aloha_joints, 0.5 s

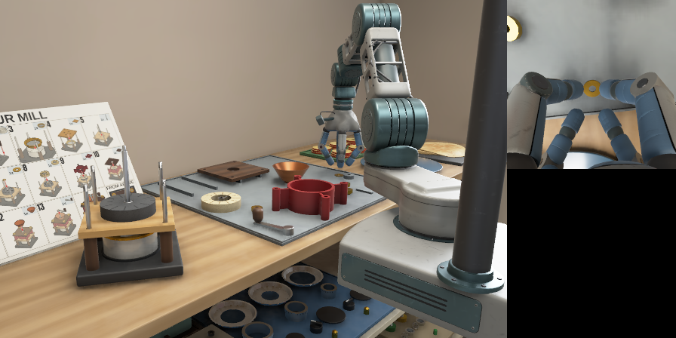R joints 28 13 30 94 0 56 11, 521 -357 58, 0 0 -100, 61 -79 0, 33, tips 0 -26 157, 26 0 158, 0 26 157, -26 0 157. Torso joints 586. Base. Camera -265 817 397, 68 -69 -26, -71 -70 0
[0.495, 0.233, 0.521, 1.637, -0.006, 0.982, 0.194, 0.21, 0.000, -0.026, 0.157, 0.026, 0.000, 0.158, 0.000, 0.026, 0.157, -0.026, 0.000, 0.157, 0.586, 0.000, 0.000, 0.000]

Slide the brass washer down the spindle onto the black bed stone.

[0.492, 0.235, 0.587, 1.657, -0.004, 0.895, 0.194, 0.21, 0.000, -0.026, 0.157, 0.027, 0.000, 0.158, 0.000, 0.027, 0.157, -0.027, 0.000, 0.157, 0.586, 0.000, 0.000, 0.000]
